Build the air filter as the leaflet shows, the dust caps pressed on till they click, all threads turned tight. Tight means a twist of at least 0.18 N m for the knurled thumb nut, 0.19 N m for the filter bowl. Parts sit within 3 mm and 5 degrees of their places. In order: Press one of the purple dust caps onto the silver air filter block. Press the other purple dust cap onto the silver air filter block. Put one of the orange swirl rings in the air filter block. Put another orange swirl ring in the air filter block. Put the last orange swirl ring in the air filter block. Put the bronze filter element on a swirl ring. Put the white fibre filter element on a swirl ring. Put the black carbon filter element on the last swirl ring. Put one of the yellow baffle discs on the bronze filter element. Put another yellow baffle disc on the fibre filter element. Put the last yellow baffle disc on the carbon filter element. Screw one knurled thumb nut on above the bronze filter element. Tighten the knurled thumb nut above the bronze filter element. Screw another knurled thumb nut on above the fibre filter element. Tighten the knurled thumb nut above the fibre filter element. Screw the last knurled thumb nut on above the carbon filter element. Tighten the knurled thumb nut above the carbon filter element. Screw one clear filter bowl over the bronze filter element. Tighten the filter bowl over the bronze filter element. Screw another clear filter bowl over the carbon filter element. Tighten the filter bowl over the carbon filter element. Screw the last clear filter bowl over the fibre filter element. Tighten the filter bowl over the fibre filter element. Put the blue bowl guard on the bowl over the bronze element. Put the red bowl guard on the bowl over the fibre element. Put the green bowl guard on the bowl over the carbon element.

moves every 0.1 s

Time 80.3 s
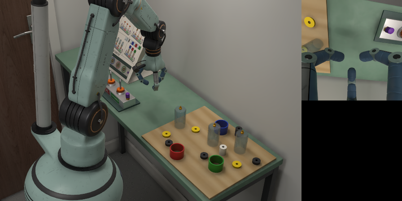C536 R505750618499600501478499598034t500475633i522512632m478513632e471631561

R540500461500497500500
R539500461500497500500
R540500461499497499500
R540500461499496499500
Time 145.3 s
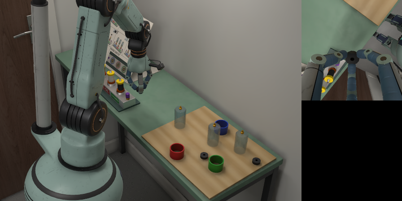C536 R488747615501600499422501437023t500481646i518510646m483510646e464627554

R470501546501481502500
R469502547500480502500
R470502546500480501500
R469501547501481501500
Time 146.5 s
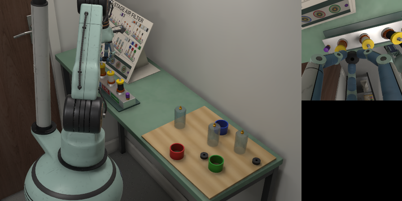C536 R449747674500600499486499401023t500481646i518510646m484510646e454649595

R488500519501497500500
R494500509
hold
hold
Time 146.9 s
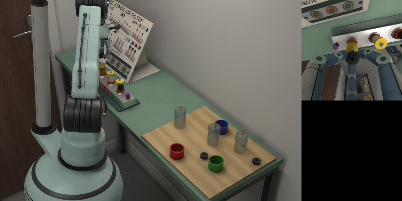C536 R445747679500600500488500401023t500481646i518510647m484510646e452652599

hold
R500502500500499500500
R499505500
R499510500
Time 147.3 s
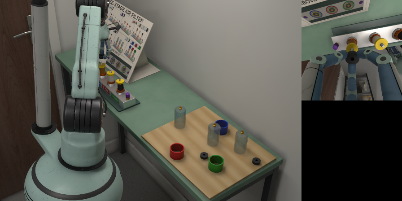C536 R445748679500600500489500401023t500481646i518510647m484510646e452652599

R499514499499500499500
R499513499
R499511500
R500507500
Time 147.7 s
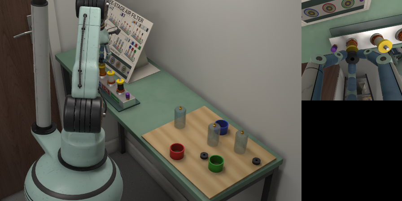C536 R445753679501600499489499401023t500481646i518510647m484510646e451654601

R501505500t500511495i483491490
R500503500
hold
R500500500
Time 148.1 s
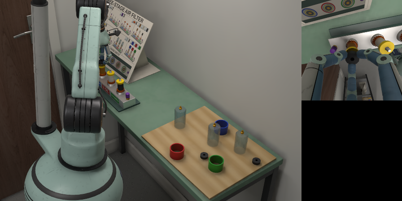C536 R445755679501600499489499401023t500481646i518510646m484510646e451655601

hold
hold
R500502500
R500504500500504500500
R500503500500523500500
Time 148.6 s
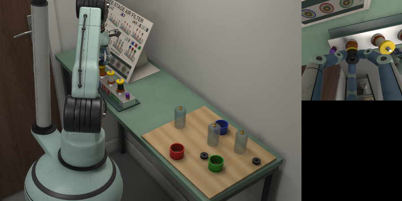C536 R445756679501600499483499402023t500481646i518510646m484510646e451655602

R500501501500544500500
R501501501500554499500
R501501500500555499500
R500501500500556499500
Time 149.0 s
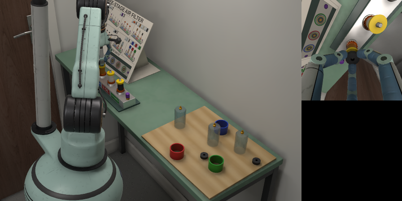C536 R445756679500600499418500443023t500481646i518510646m484510646e451655602

R500501500500555500500t501511495i482492491m514492492
R500501500500555500500
R500501500500555499500
R500501500500555499500
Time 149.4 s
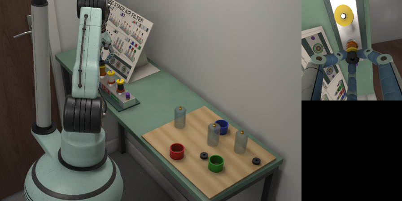C536 R445756679500600499403500523023t500481646i518510646m484510645e452655602

R500501500500557500500
R500501500500555500500
R500501500500556499500
R499501500500555499500
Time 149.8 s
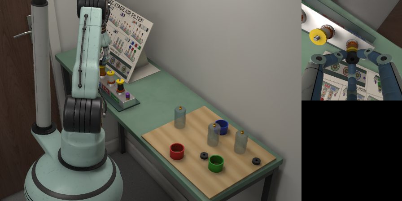C536 R445756679499600500452500588023t500481646i518510646m484510645e452655601

R499501500500556500500
R499501501500555500500
R499501501500555499500
R499501501500555499500
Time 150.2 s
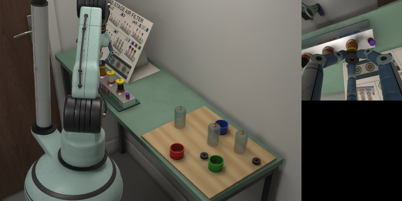C536 R445756678499600500533500594023t500481646i518509646m484510645e452655601

R499501501501556500500
R500501501501555500500
R500501501500556499500
R499501501500556499500
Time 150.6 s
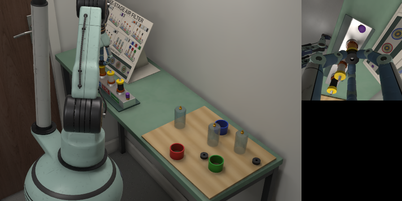C536 R445756678500600501587500549023t500481646i518510646m484510645e452654601

R499501501500556499500
R500501501500556500500
R500501501500556500500
R500501501500556499500
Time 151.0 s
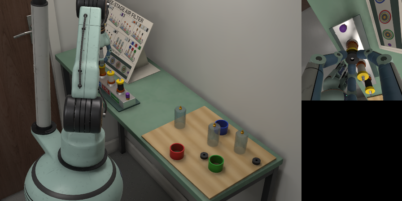C536 R445756679500600501591500458023t500481646i517510646m483510645e452654601

R500501501500556499500
R500501501500555499500
R500501501500551499500
R500501501500533499500
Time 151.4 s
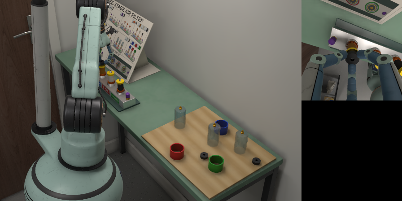C536 R445756679501600500537500407023t500481646i517510646m484510645e451655601

R500501501500512500500
hold
hold
R500501500500499500500t501505498i491496496m507496497
R500501500500497500500t500499500i500499500m501500500
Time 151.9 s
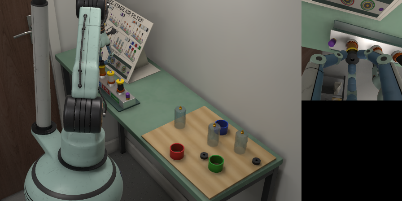C536 R445756679501600500532500405023t500481646i518510646m484510645e451655601

R501500500500489501500t500498500i502501500m498501500
R501500500500479501500t500496500i503502500m497502500
R501500500500463501500i502501500
R501500500500449501500
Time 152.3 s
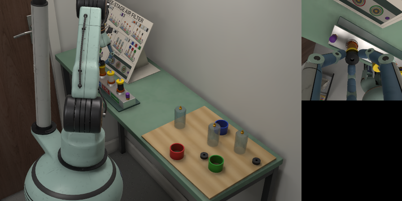C536 R445756679500600500561500420030t500478646i520512646m480512646e452655601

R501499500500442501500
R500499500500442500500t500499500i501500500m499500500
R499500500500442500500t500498500
R499500500500442501500
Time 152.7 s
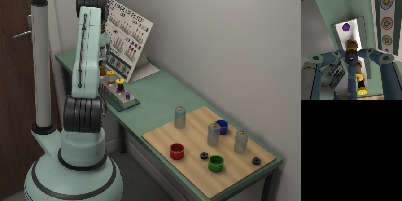C536 R445756679500600500600500495032t500476646i521512646m479512646e452655601

R500500500500442501500t500499501m499501501
R501500500500442500500
R500500500500442500500i501501500
R500500500499441501500
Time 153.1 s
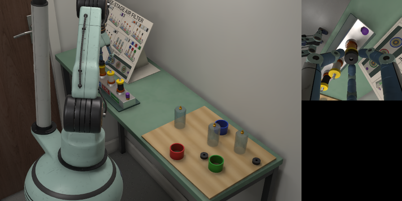C536 R445756679500600500568500573034t500475647i521512646m478513647e452655601

R500500500499442501500
R500500500500442500500
R500500500500442500500
R500500500500441501500
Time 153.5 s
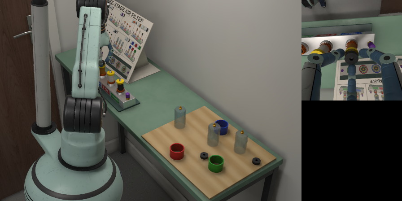C536 R445756679500600500488500599035t500475647i522513646m478513647e452655601

R500500501500441501500
R500500500500442501500
R500500500500442500500
R500500500500443500500
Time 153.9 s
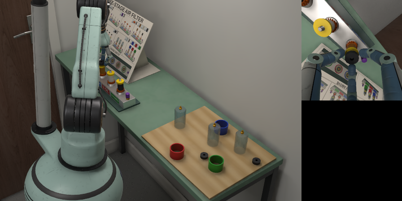C536 R445756679500600500416500554035t500475647i522513646m478513647e452655601

R500500500500442500500
R500500500500441501500
R500500500500441501500
R500500500500442500500
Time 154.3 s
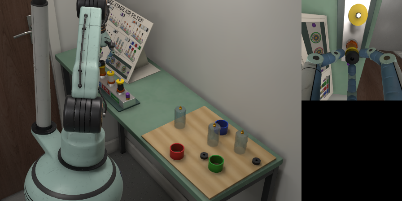C536 R445756679500600500405500470035t500475647i522513646m478513647e452655601

R500500500500443500500
R500500500500442500500
R500500500500441501500
R500500500500445501500
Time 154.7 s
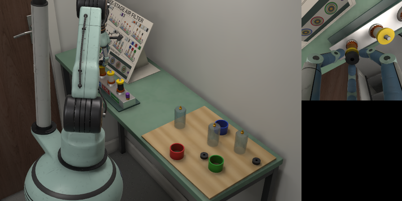C536 R445756679500600500462500407035t500475647i522513646m478513647e452655601

R500500500500467500500
R500500500500488500500
hold
hold
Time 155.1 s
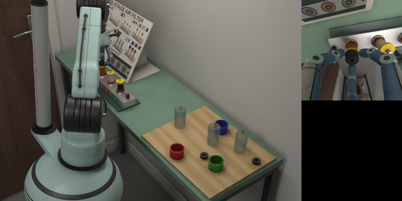C536 R445756679500600500491500400035t500475647i522513646m478513647e452655601

Rt500506500i497498501m505497500
hold
Rt500506500i496498500m505497500
Rt500506500i495497500m501499500
Rt500501499i495497499
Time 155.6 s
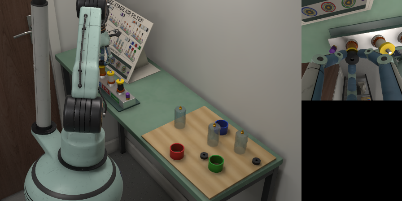C536 R445756679500600500491500400026t500481648i519511647m481511648e452655601

Rt500504498i495497498m506496497
Rt500509496i490494495m513492494
Rt500511495i488493494m514491493
R500500500500504500500
R500500500500523500500
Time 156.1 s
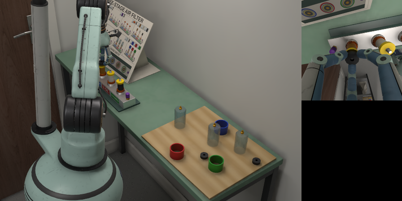C536 R445756679500600500484500401024t500482647i518510647m483511647e452655601

R500500500500544499500
R500500500500554499500i487493493m513491493
R500500500500555500500t500511495i486492492m515490492
R500500500500555500500t500513494i484492491m516489491
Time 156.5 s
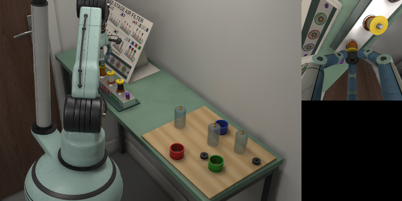C536 R445756679500600500418500442023t500482647i518510646m483511647e452655601

R500500500500556499500i483492491m516488491
R499500500500555499500
R499500501500556499500
R500500501500556500500
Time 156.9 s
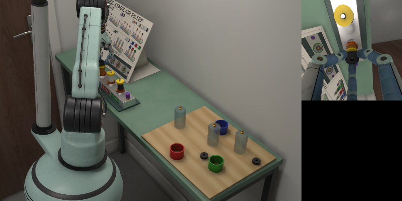C536 R445756679500600500401500511023t500482647i518510646m484511646e452655601

R500500501500556500500
R500500501500555499500
R500500501500556499500m514488492
R500500501500555500500
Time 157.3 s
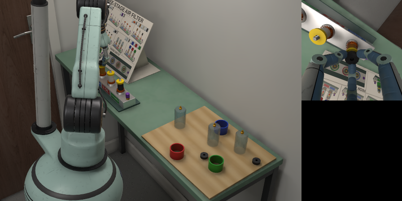C536 R445756679500600500442500581023t500481647i518510646m484511646e452655601

R500500501500556500500
R500500501500556499500
R500500501500555499500
R500500501501556500500
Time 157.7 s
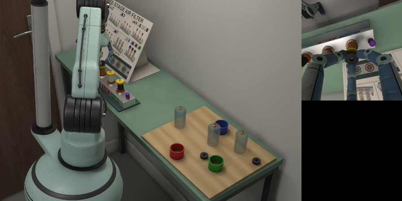C536 R445756679500600499531500595023t500481647i517510646m483510647e452655601

R500500501501557500500
R500500501500556499500
R500500501500556499500
R500500501500556500500
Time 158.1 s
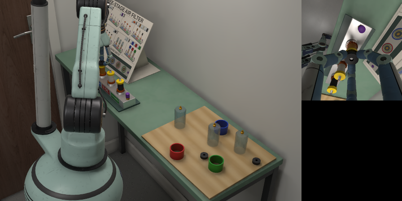C536 R445756679500600500592500540023t500481647i517510646m482510647e452655601

R501500500500555500500t500515493i486492492m516489491
R500500500500556499500
R500500500500556499500
R500500500501555499500
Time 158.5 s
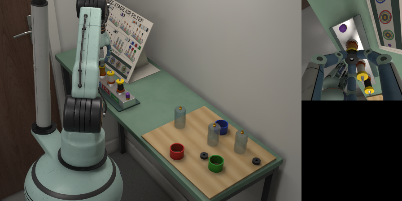C536 R445756679500600500591500459023t500481647i517510646m483510647e452655601

R500500501501555499500
R500500501500555499500
R500500500500552500500
R500500500500533500500
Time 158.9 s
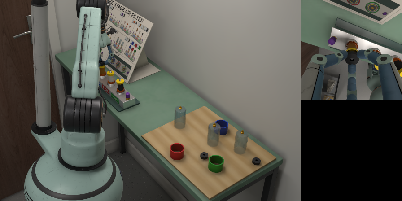C536 R445756679500600500543500410023t500482646i518510646m483510647e452655601

R500500500500512500500
hold
hold
Rt500511495i489493494m512490493
R500500500500497499500t500504498i496498498m504497498
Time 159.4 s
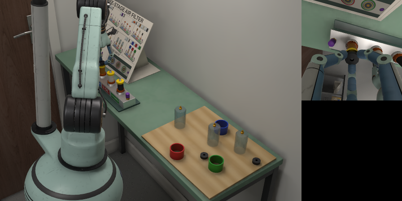C536 R445756679500600500533500406023t500482646i518510646m483510647e452655601

R500500500500489500500t500499500i501501500m499501500
R500500500500479500500t500497500i503502500m497502500
R500500500500464500500t500495500i504502500m496503500
R500500500500450500500m497502500
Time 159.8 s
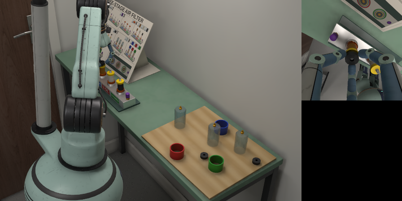C536 R445756679500600500569500428031t500477647i521513646m479513647e452655601

R500500500500443501500i501500500
R500500500500442501500t500498500
R501500500500442500500
R500500500500442500500
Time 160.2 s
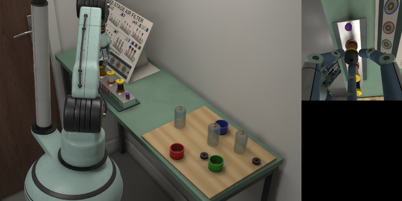C536 R445756679500600500600500506034t500475647i521512646m478513647e452655601

R500500500500442501500
R500500500500443501500i501500500
R500500500500442500500
R500500500500441500500m500499499
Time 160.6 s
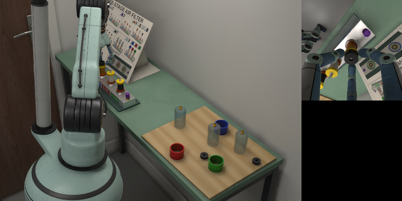C536 R445756679500600500560499580035t500475647i522512646m478513647e452655601

R500500500499442501500
R500500500499442501500
R500500500500443500500
R500500500500443500500
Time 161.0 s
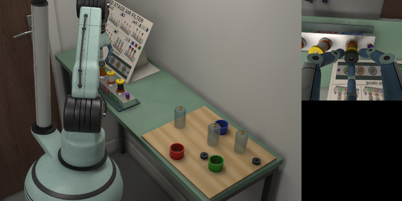C536 R445756679500600500487500599035t500475647i522512646m478512646e452655601

R500500500500443501500
R500500500500442501500
R500500500500443500500
R500500500500441500500
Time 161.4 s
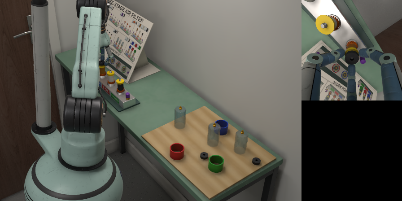C536 R445756679500600500411500546035t500475647i522512646m478512646e452655601

R500500500500442501500
R500500500500442501500
R500500500500442500500
R500500500500442500500
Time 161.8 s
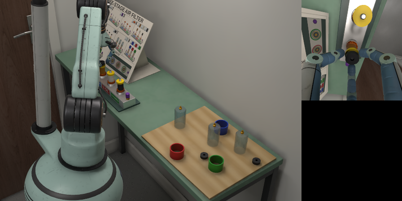C536 R445756679500600500408500461035t500475647i522512646m478512646e452655601

R500500500500443500500
R500500500500442501500
R500500500500441501500
R500500500500447500500
